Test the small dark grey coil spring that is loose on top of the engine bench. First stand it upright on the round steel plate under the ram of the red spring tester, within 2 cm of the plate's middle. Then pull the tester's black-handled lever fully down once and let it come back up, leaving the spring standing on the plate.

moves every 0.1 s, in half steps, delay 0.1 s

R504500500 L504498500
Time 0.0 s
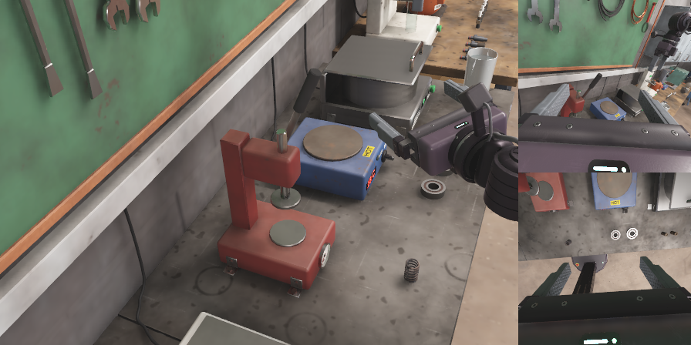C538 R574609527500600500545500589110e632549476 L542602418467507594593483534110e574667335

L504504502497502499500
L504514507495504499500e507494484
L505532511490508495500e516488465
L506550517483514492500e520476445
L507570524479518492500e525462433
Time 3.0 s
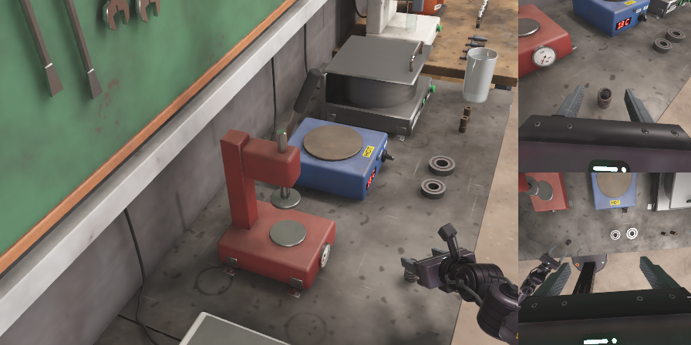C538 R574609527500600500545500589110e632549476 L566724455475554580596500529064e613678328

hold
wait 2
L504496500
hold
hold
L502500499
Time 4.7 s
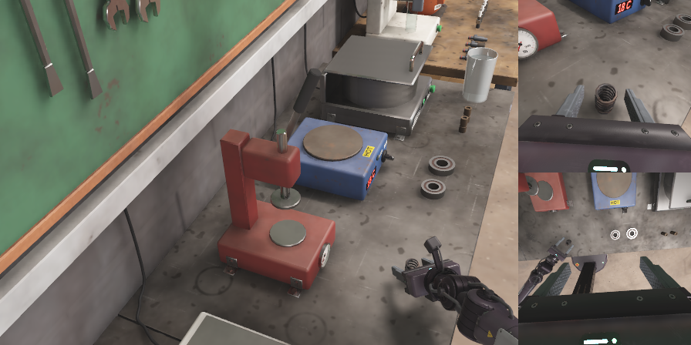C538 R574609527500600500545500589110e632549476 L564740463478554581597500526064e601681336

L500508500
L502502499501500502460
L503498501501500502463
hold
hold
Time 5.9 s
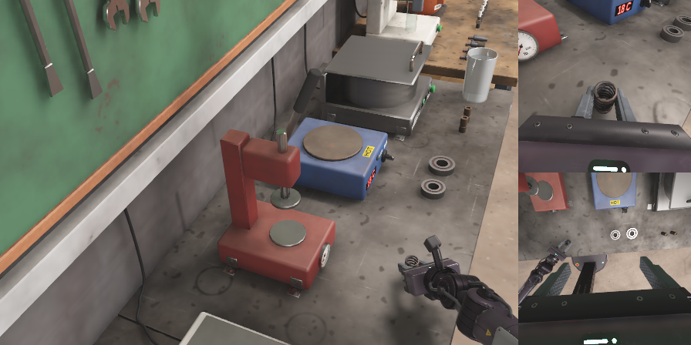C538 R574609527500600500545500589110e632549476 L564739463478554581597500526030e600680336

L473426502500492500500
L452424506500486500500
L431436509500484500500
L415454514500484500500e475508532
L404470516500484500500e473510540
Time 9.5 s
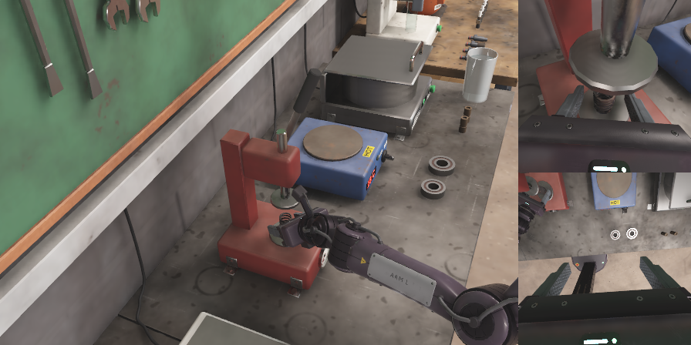C538 R574609527500600500545500589110e632549475 L494723487456554572586501551064e571674377

hold
hold
L502498496
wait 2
L502496499
L503496498
L510494489
L518492475
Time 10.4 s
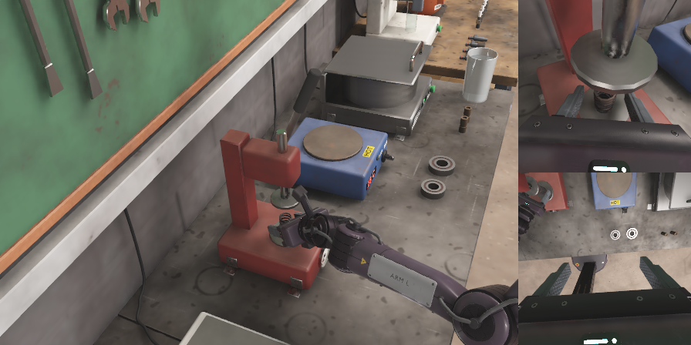C538 R574609527500600500545500589110e632549475 L494723486456554572586501551064e571674376

L534484456501500497500
L549472442500502496500
L558452441494506487500
L562436448490510476500e497494460
L556422466485510472500e481486495
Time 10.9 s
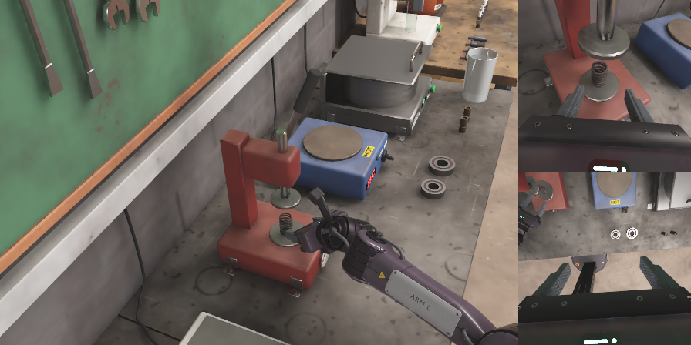C538 R574608527500600500545500589110e632549476 L506714473463559572587496549064e575676361

L549412484481510472500
L538404500478506476500
L531402512478502479500
L524398520478498483500e424424579
L520400525478494490500e413392565
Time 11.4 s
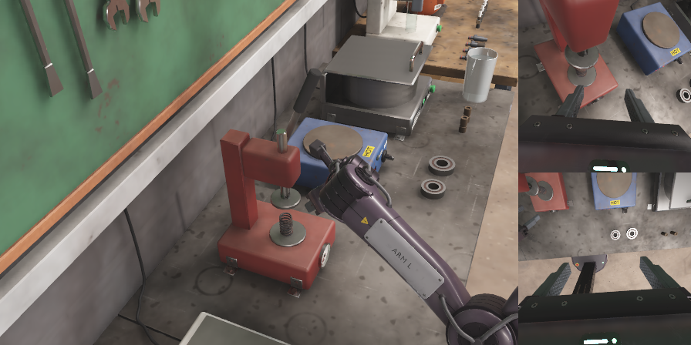C538 R574609527500600500545500589110e632549476 L517690472481577561587484547064e565669368

L514406527479490496500e413364546
R505498497 L508412528481486500500e423342535
L503414528482482502500e445332541
L498412532483476506500e474330561
L493410535483472510500e503336573
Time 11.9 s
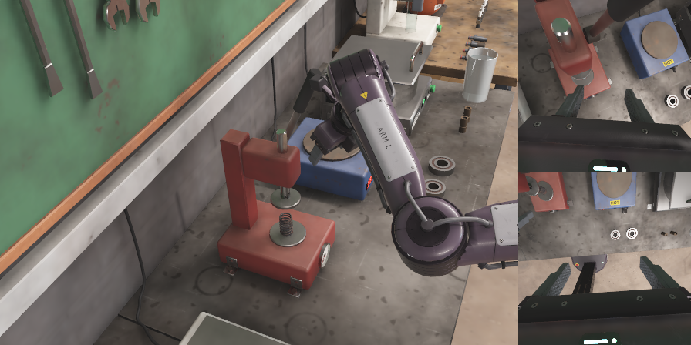C538 R574609527500600500545500589110e632549476 L519668479477586545581491558064e544632380

L490412537485470514500e527348579
L487416536488470515500e549368587
L482420537489470516500e568392597
L478432532492474514500e573424589
L479446527496484509500e564456571
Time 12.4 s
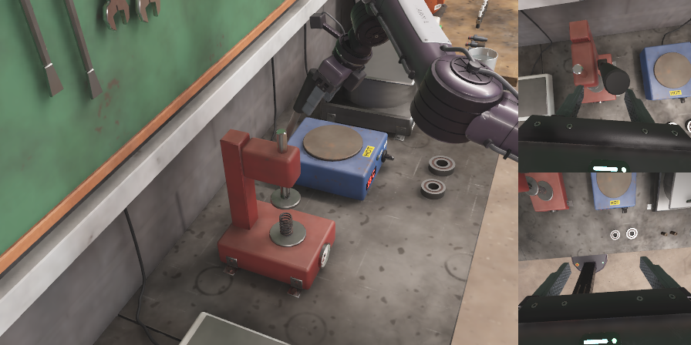C538 R574609527500600500545500589110e632549476 L514643491455587521559511580064e553592402

L481462519499492505486e549478554
L481474511e537492541
L487482506e526500527
hold
hold
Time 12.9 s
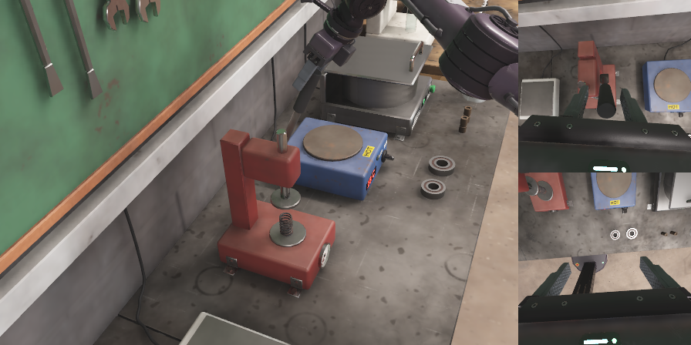C538 R574609527500600500545500589110e632549475 L509635496451586517553514583050e566585415

hold
hold
hold
hold
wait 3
L502500492
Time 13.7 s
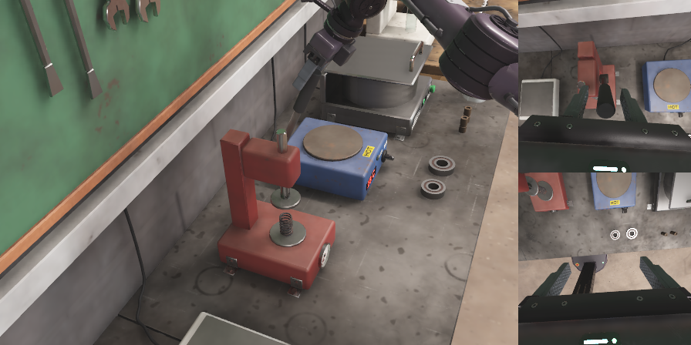C538 R574609527500600500545500589110e632549476 L509635496451585517554514583050e566585415

hold
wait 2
L503498493500500500460
L503498493500500500460
L504498495500500500460
hold
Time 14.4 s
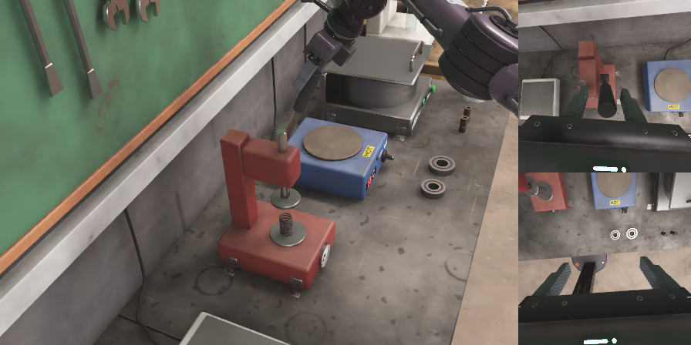C538 R574609527500600500545500589110e632549476 L509635496451586517553514583045e565585414

L501500495500500500462
hold
L498498489
hold
L503500486
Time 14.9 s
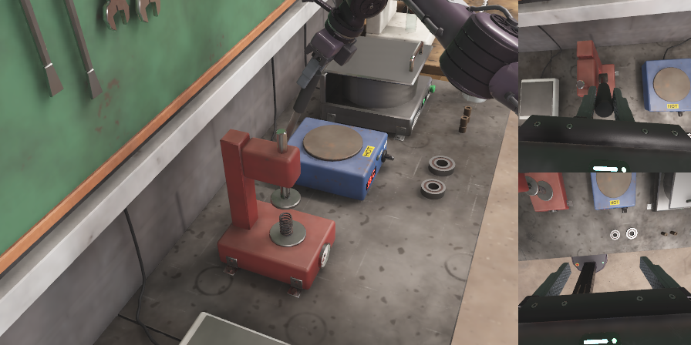C538 R575609527500600500545500589110e632549476 L510635497451586517554514583026e566585415

L515506482e494492490
L532516471498496501500e492482479
L555532459496494498500e495478477
L567548452496492498500e497476476
L572564449495490496500e503476482
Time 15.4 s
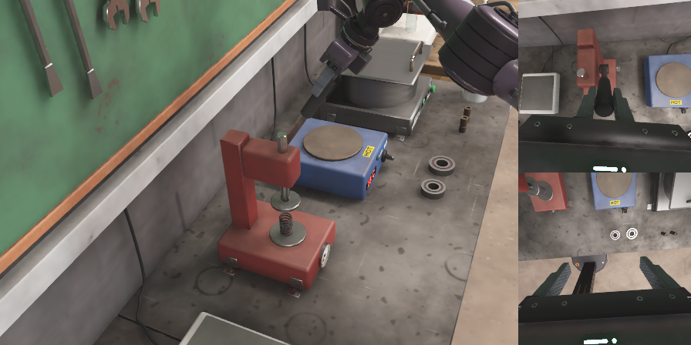C538 R574609527500600500545500589110e632549475 L518640492449585516551515584026e564580409

L570578450496488493500e509480495
L565586453496488490500e511488503
L554592458494488490500e510502517
L543590462498490492500e496522516
L532580469498492492500
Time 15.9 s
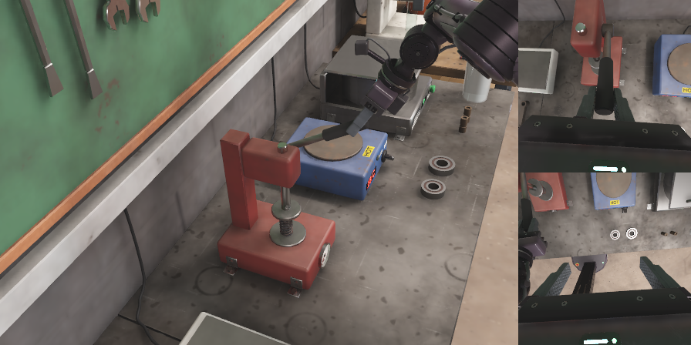C538 R575609528500600500545500589110e632549475 L534660484449585509543516589026e566574407

L522564475498494492500
L515548479500496493500
L511538479
L509532480499498494500
L507526481
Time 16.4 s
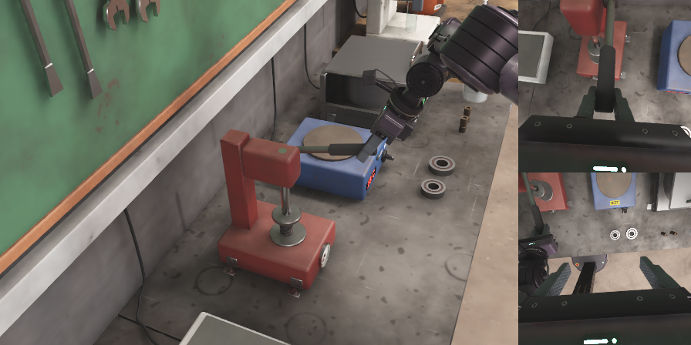C538 R574609528500600500545500589110e632549475 L538673481450586507539515591026e564580410

L507526481
hold
hold
hold
hold
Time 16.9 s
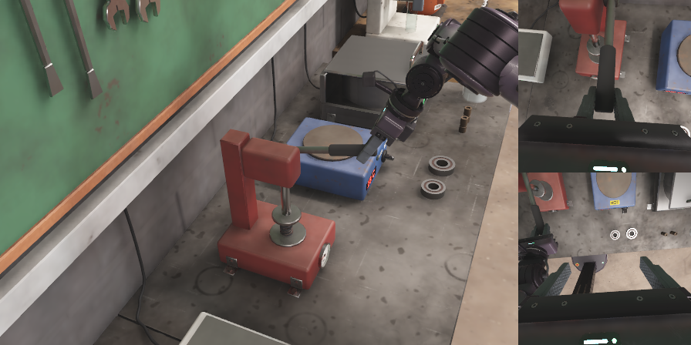C538 R575609527500600500545500589110e632549475 L538674481451587508539514591026e563581409

L504512484
L501496486493502497500
L491464489495506499500
L479430496497510502500
L463412504499512505500
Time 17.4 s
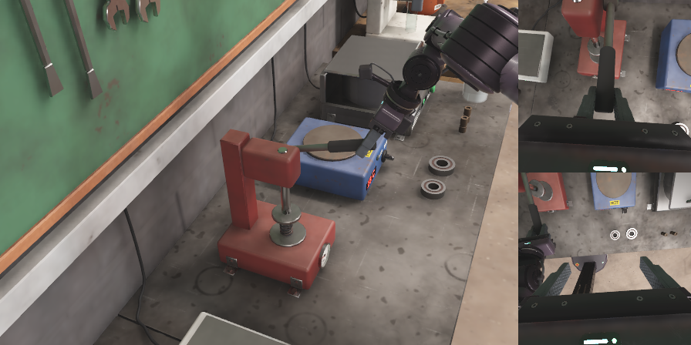C538 R574609528500600500545500589110e632549475 L537668482453588506541515590026e564579409

L451412511501514506500e517470494
L437414520501514506500
L427422523504512507500
L427438526509512506500
L432454523508510505500
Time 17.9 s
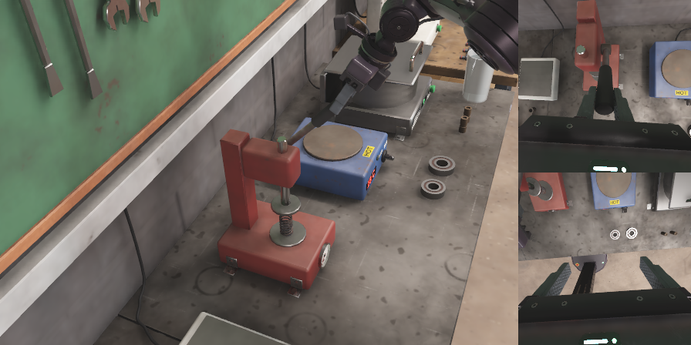C538 R575608527500600500545500589110e632549476 L525647488452587510548516586026e569572408

L442468517507508503500
L455480511505506504524
L467490504505504504500
L477494500504504502500
L485498495
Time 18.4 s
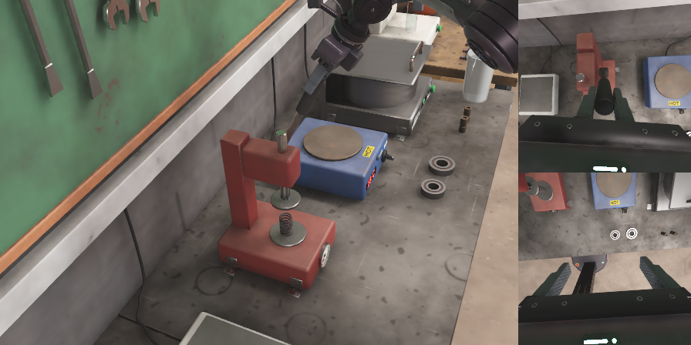C538 R575609527500600500545500589110e632549476 L512638495452586516553514584026e571574412

L492500495
hold
L506498499501500502500
R506500499
R505500497 L506498499
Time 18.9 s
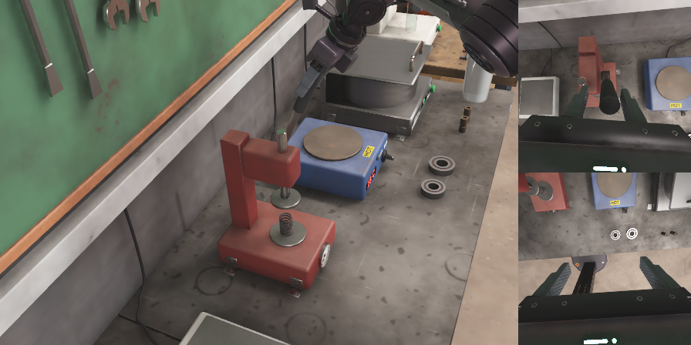C538 R574609527500600500545500589110e632549476 L510638494451586517553514583050e570575412

hold
hold
hold
hold
hold
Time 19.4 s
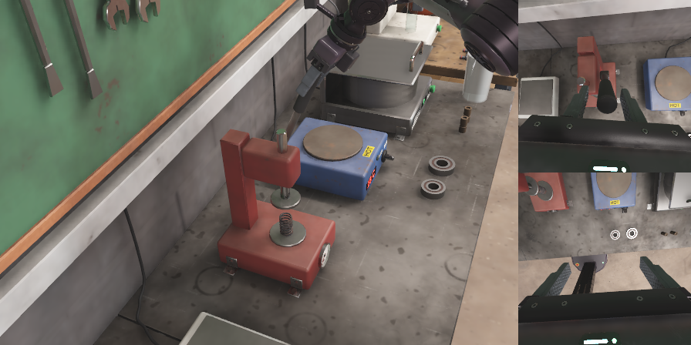C538 R574609527500600500545500589110e632549476 L511638495451586517553514583050e570575412

R502498496 L501498495
hold
hold
L500500496
hold
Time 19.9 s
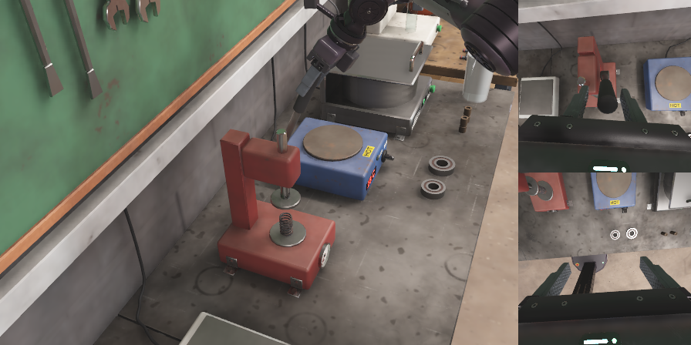C538 R575608527500600500545500589110e632549476 L511638495451586517553514583050e570575412

L503500493500500500540
R502500496 L512500488500500500540
L522500482500500500540
L539502472499500498540
L554504462498500497540
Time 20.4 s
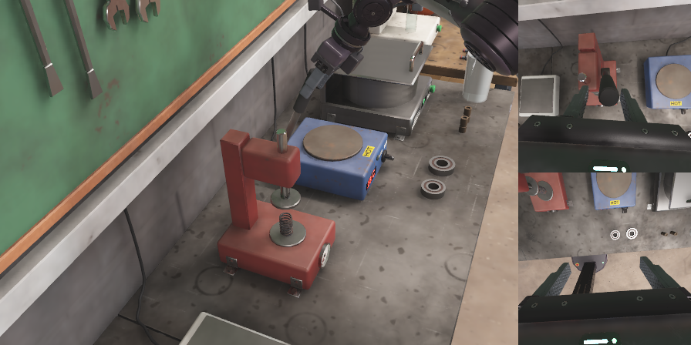C538 R574609527500600500545500589110e632549476 L512638493451586517553514583050e570573410

L557504456498500497540
L557506458498498497537
L542504469
L526502482499500498500e501492490
L513502490
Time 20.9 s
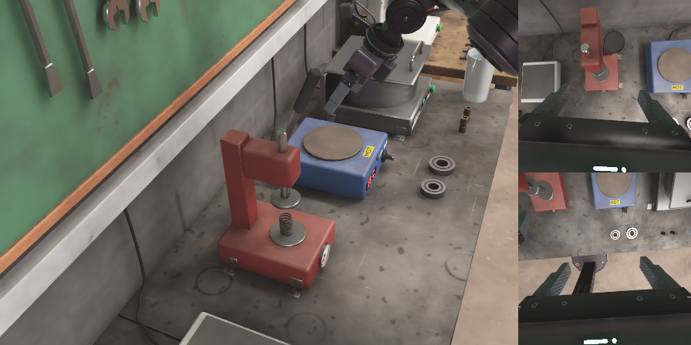C538 R575608527500600500545500589110e632549476 L527639483453587515553514584110e567568400

hold
hold
hold
hold
hold
hold
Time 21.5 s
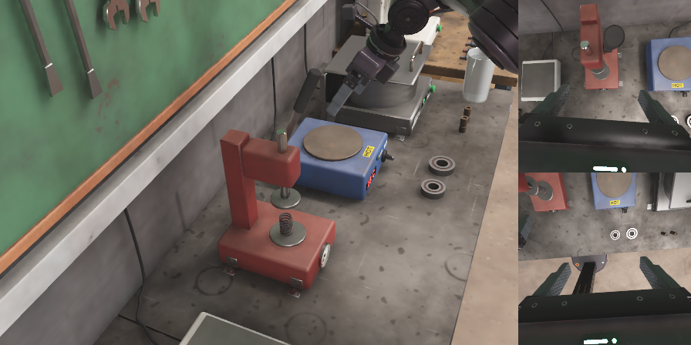C538 R574609527500600500545500589110e632549476 L528640483454587515553514583110e568567399

hold
L503498501
hold
hold
hold
hold
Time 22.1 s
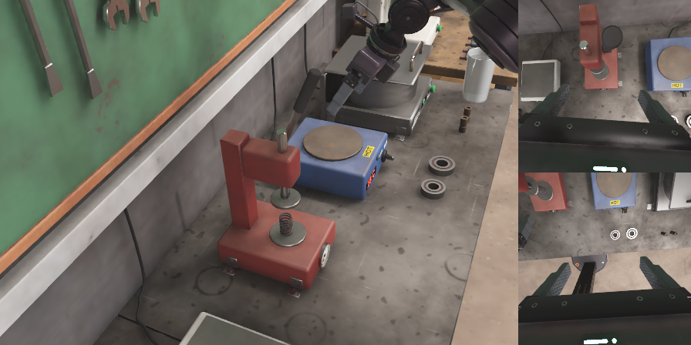C538 R574609527500600500545500589110e632549476 L528640484454587515553514583110e568567400

hold
hold
hold
hold
hold
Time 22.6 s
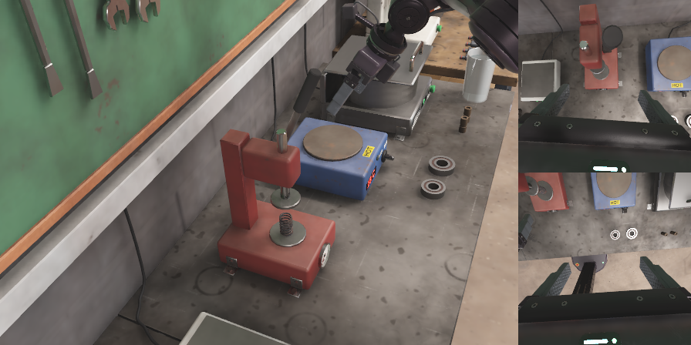C538 R574609527500600500545500589110e632549476 L528640483454587515553514583110e568567400

done
